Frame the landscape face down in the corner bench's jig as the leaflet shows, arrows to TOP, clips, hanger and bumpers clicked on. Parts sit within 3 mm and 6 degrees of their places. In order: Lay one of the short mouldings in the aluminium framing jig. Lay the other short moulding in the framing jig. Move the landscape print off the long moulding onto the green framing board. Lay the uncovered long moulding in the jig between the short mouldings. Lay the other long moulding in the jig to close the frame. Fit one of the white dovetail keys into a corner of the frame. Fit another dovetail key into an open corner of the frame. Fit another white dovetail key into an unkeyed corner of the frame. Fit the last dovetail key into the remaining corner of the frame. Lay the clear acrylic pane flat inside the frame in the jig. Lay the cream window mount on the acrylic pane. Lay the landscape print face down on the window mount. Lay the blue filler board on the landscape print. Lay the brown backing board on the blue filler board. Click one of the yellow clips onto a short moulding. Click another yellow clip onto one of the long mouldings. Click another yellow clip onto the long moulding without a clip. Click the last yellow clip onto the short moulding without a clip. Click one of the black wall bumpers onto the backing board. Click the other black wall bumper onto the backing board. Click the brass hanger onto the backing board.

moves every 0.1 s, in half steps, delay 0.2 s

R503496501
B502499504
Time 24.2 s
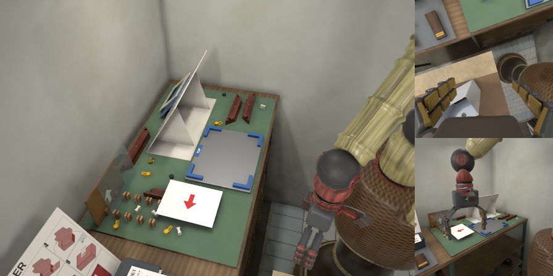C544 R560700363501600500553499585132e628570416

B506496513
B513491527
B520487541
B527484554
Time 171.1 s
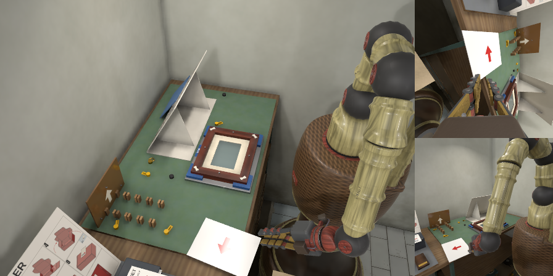C544 R539745389428558539450419530017e601610406

R489530498
R491518505
hold
hold
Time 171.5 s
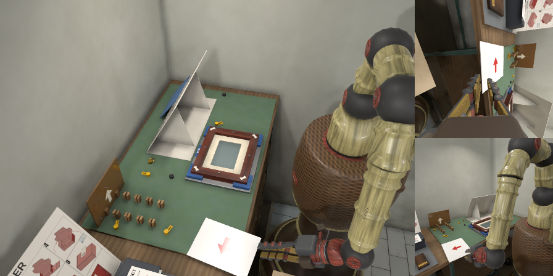C544 R537751386423554535450416522017e601617401

hold
hold
hold
hold
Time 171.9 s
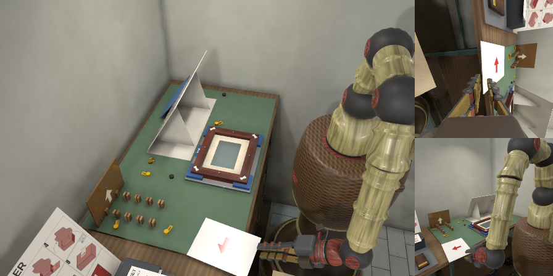C544 R537751386423554535450416522017e601617402

R502496506
R502496506
hold
hold
hold
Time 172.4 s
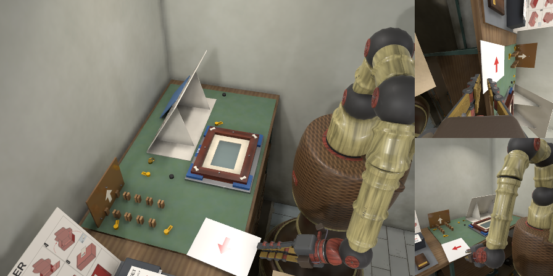C544 R537751386424554535450416522017e601616402

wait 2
R495508508
R488516513
R484516514
R483506511498498501500
R484500510
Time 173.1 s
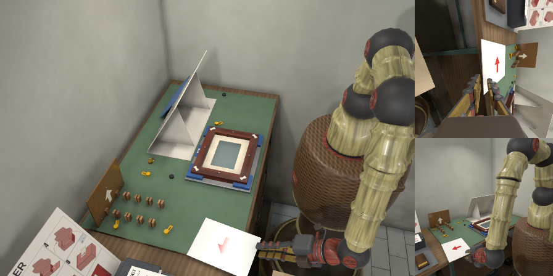C544 R536754388424554535450416522017e599619401

R484498510
R491496505500500500500
R497496503
hold
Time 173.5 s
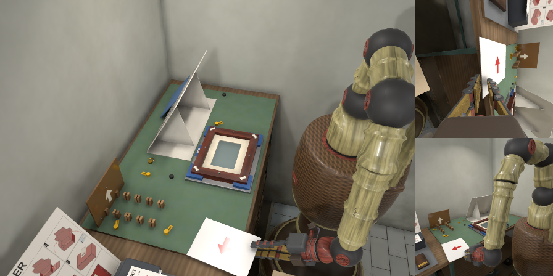C544 R532754389423554534450416522017e597619402

R503496503500500500483
hold
hold
hold
hold
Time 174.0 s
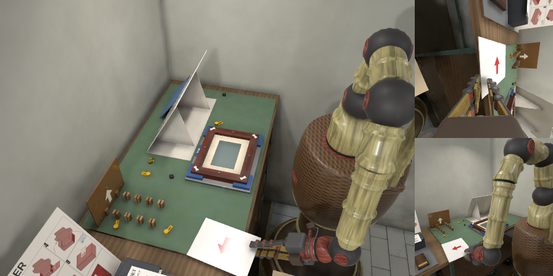C544 R532754390423555534450416522017e597619402

hold
hold
hold
hold
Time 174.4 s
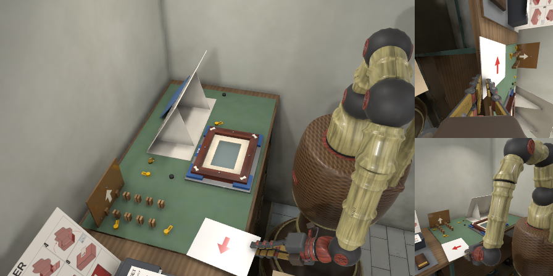C544 R532754389423554534450416522009e597619402

hold
hold
hold
R499476503
